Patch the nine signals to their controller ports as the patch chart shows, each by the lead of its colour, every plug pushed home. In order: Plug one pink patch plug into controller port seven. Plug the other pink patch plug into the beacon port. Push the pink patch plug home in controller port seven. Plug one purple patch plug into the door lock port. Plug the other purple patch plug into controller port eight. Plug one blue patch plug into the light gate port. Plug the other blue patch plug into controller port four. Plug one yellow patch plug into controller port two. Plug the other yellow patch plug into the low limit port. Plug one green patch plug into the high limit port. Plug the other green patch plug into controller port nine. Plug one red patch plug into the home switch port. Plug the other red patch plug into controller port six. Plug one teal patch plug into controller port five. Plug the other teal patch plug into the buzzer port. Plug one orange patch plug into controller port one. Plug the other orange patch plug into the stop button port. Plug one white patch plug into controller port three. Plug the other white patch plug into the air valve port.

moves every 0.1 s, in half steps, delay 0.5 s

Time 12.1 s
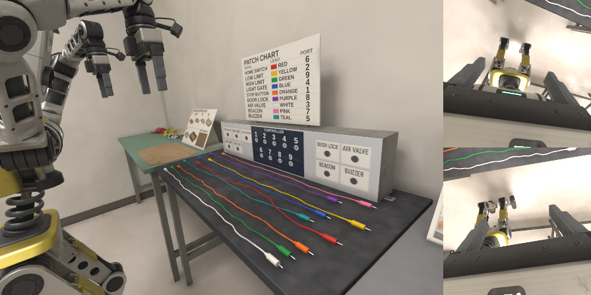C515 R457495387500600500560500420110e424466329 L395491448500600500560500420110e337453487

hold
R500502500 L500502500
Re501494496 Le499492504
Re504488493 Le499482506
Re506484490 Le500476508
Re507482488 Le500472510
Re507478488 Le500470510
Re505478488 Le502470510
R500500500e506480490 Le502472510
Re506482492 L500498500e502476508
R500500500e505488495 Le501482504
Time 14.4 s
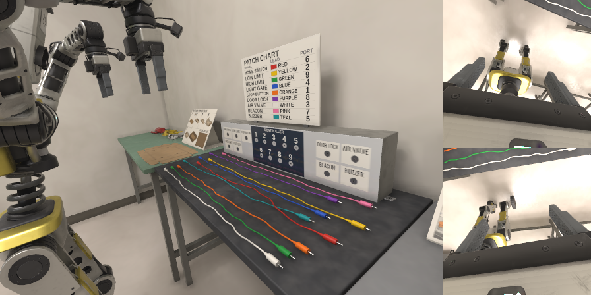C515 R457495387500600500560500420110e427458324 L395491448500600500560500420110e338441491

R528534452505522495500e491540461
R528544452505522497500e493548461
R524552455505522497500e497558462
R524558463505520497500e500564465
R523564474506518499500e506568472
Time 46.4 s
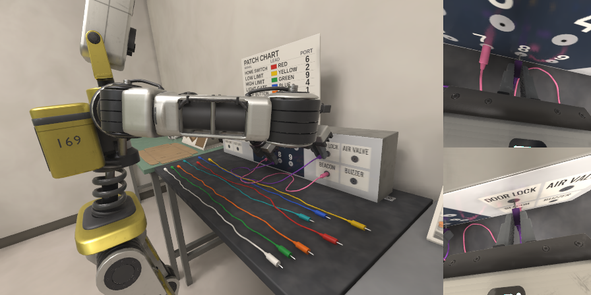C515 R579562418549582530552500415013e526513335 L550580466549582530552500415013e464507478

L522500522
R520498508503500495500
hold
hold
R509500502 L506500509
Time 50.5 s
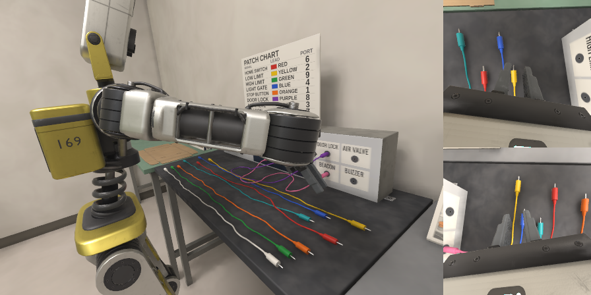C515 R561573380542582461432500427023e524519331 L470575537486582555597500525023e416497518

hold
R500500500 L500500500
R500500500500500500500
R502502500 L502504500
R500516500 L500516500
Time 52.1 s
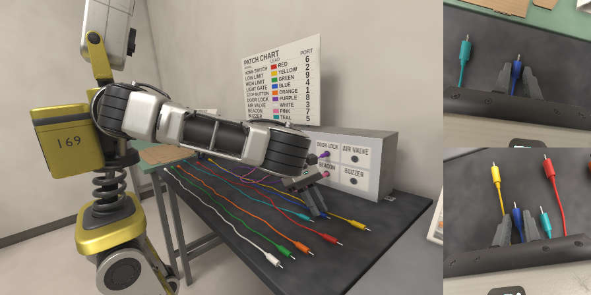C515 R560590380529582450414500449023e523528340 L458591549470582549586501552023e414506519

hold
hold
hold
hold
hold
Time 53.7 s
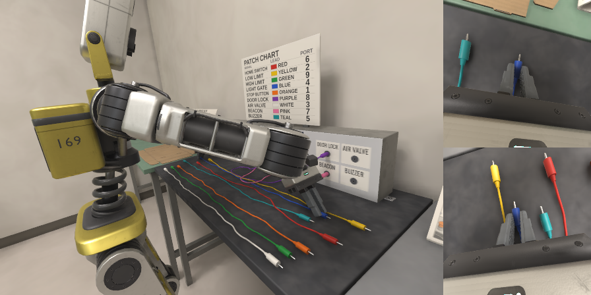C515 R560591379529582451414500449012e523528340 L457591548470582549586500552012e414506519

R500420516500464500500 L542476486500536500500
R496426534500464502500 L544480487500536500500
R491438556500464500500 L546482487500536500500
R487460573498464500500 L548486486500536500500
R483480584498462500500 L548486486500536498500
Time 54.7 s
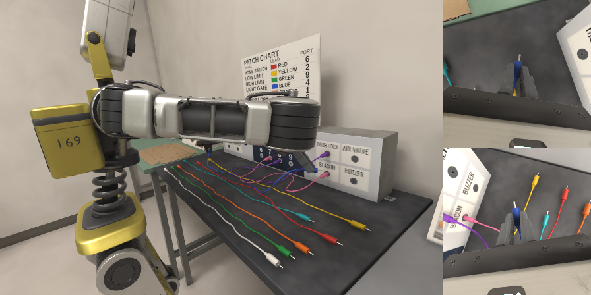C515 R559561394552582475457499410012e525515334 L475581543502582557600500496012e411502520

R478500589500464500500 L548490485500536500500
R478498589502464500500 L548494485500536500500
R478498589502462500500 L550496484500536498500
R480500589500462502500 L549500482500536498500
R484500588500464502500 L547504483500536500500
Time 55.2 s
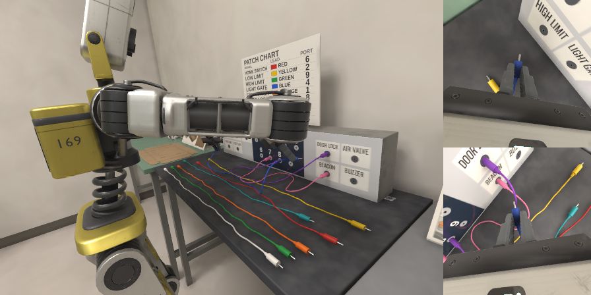C515 R553561418557582494491499400012e527515348 L488578539521582553593500462012e412500520

R495502583502464500500 L541510484500538500500
R505506575502464500500 L536516487500536500500e516502496
R515508556500468500500e494508518 L522518491500532500500
R519508535500472500500e497512507 L511516493500526500500
R512506516502484500500e501508496 L501512498500514500500
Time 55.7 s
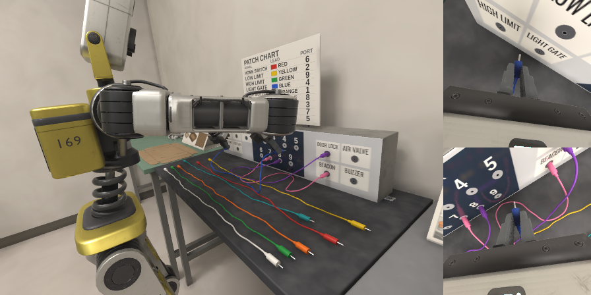C515 R548560442555582514525500403012e527514362 L501577534538582543575500434012e415500519

hold
hold
L500500500
Le506496499
R502500500
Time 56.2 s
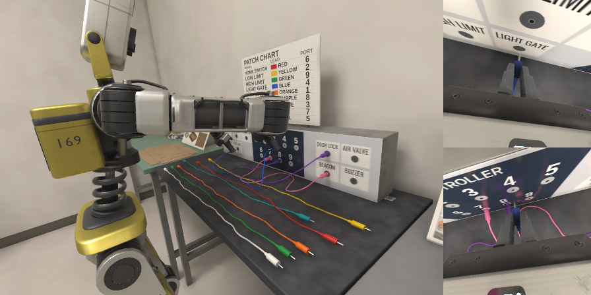C515 R550562457549582529552500414012e525515369 L508581532549582531553500415012e418501518

R511500502 L499496504499502502500
R517498504 L496496511
R518496506500498500500 L501496512499500502500
R516498506 L509500510
R514500507 L514500507
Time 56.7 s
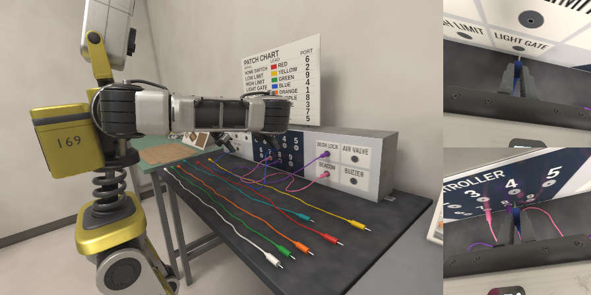C515 R550562458549582530552500415012e525515369 L508581531549582530552500415012e418501518

R514500509 L514500507
R519498510 L517498512
R525498510 L523498517
R527498510 L523498519
R529498510 L523498519
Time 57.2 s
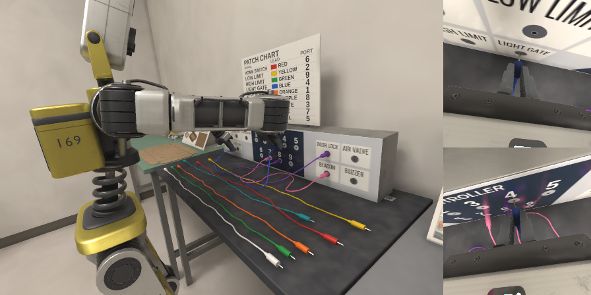C515 R554562459549582530553500415012e525515370 L508580534548583529552500414012e419500518

R527498508 L521498518
L516498515
hold
hold
R509500502 L506500507
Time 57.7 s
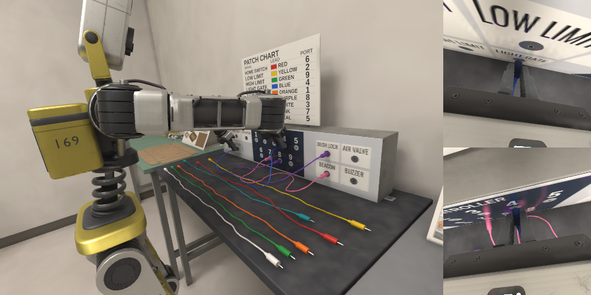C515 R557561460547583530553500415012e525514372 L512580535547584528551500414012e422501517

R498502499 L496500499
R495502497 L495502497
R495502497
hold
hold
R496500499498500500510 L496500499498500500510
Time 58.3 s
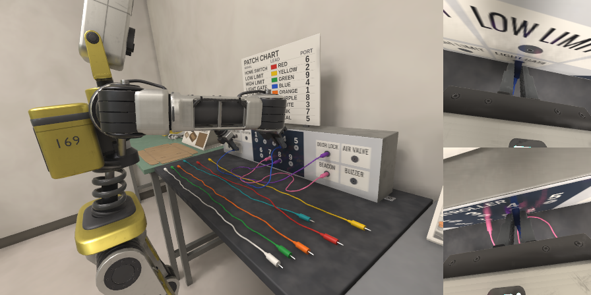C515 R557562461547583530553500415012e525514373 L512580535546584528552500414012e422501517

hold
R496500499500500500500 L498500499500500500500
hold
R494494493500506500500 L493494496
R484480483500516500500 L477480489
R476466467500526500500 L460470487500494500500
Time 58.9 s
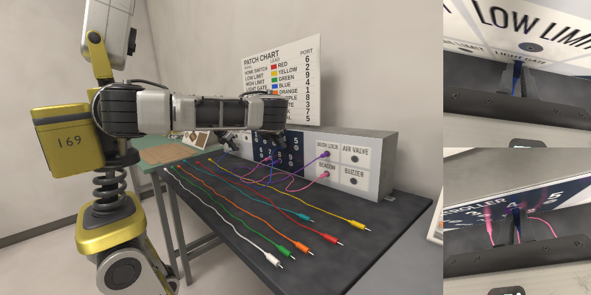C515 R557562461549581531553500415012e525514372 L512580535548583529552500414015e421501517

R469458448500534500500 L443472487500484500500e455478511
R475460428500536500500 L440478492500474500500e459478508
R487470413500538500500 L446488496500466500500e470488505
R502484403498538500500 L457496500500462500500e488502503
R515498400499538502500 L467500502500462500500e498504500
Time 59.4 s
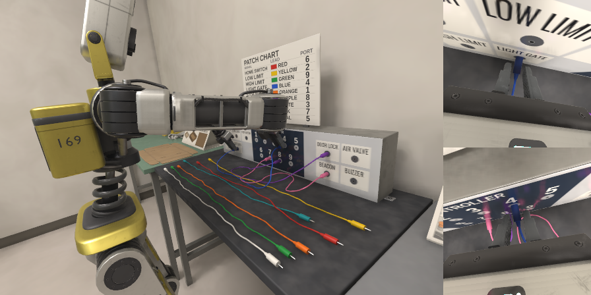C515 R556561459550582529550500413022e525513371 L510579534548583529552500415022e418500518

R524510402500538502500 L472502503500462502500
R530520402500538500500 L473502500500464502500
R533522406498536500500 L473502500500464500500
R535526407498536500500 L471504501502462500500
R536526409500536500500 L473504500502462500500
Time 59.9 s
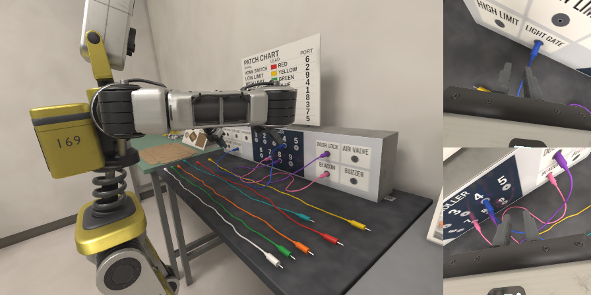C515 R550551439557581510517500401022e527510362 L495574532539583540571500430022e409496520

R536526411500538500500 L474504502500462500500
R536526411498538500500 L472506503500462500500
R536528411498536500500 L471508501500464502500
R534530412500536500500 L473510500500464500500
R533532412500536500500 L475510500500462500500
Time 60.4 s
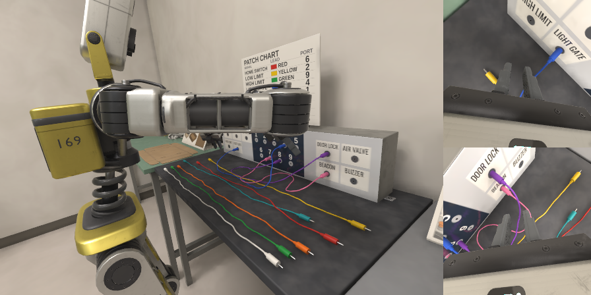C515 R558556413557582490483500401022e528512346 L487574533523582552591500459022e411497520

R533536414500536500500 L478514501500462500500
R532542418500536500500 L480516501500464500500
R529548425500538500500 L482518500502464500500
R524552435500538500500 L485518499502462500500e529510491
R516552453500534500500 L490516500500464500500
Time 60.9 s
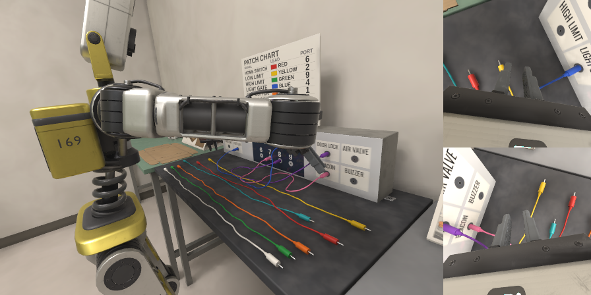C515 R568563389550582472451500413022e525514334 L480576533504582557600500492022e415499519

R508544473500528500500 L494512499500470500500
R501528487500520500500 L496508499500480500500
R501512496
hold
hold
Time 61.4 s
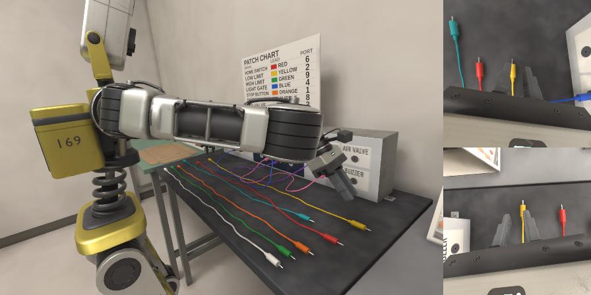C515 R576575368537582456424500435022e523518328 L475580533484582555596500528022e421502517

hold
hold
hold
R500498502
hold
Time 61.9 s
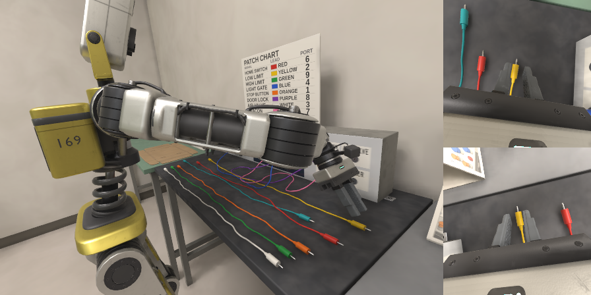C515 R577582364530582451415500448022e523521331 L474582533476582552591500542022e424504516

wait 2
R500516500500502500500 L500516500500496500500
R500530500500504500500 L500532498
R500536500 L501538498
R500532500 L500532500500498500500
R500526500 L500524500
R500516500 L500518500
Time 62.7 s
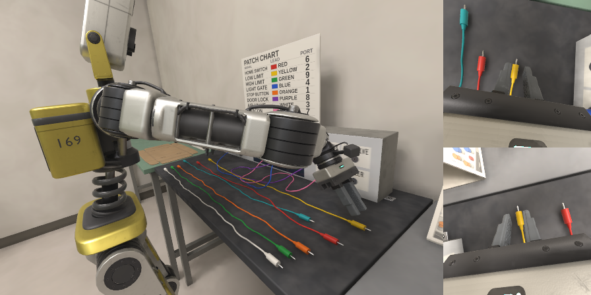C515 R577582364530582451415500448022e523521331 L474582533476582552591500542022e424504516

R500508500
hold
hold
R500500500500500500478 L500500500500502500478
hold
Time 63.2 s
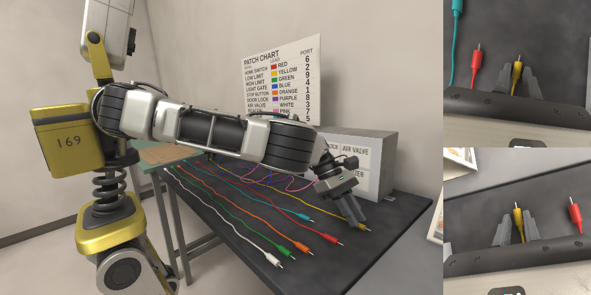C515 R577590364529582451414500449022e523524333 L474590533474582551590500545022e426508515

L500500500500500500500
hold
hold
hold
R496480507500490500500 L502492500500510500500
R492456518500480500500 L504484501500520500500
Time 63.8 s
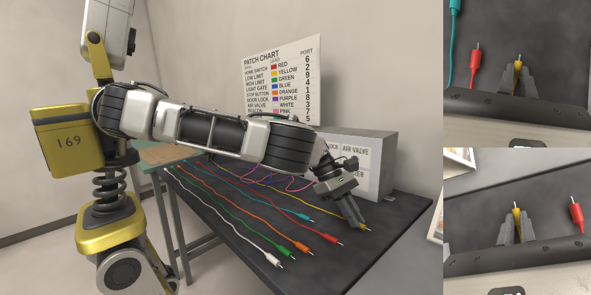C515 R577591364529582451414500449012e523524334 L473591533475582552590500544013e426509515

R489434531500472500500 L504474501500526500500
R484422545500468500500 L504468501500528500500
R477420561500466500500 L506464501500530500500
R474426572500466500500 L509464502500532500500
R470436583498466500500 L511464502500532500500
R468446590498468500500 L512464499500530500500
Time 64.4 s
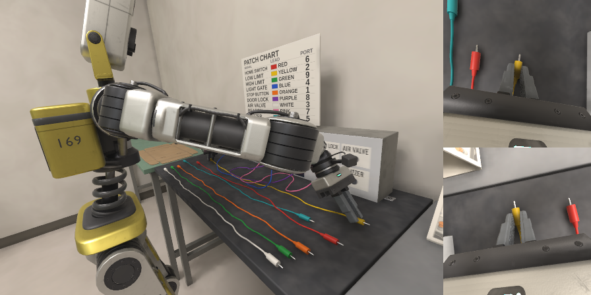C515 R576586366533582453418500443012e523522332 L474589533479582553593500537012e425507515

R465460597500468500500 L514464499500532500500
R464470601500466500500 L516466498500532500500
R465480603500466500500 L518466496500532500500
R465486605500466500500 L521466495500530500500
R465492605500466500500 L525470494500530500500
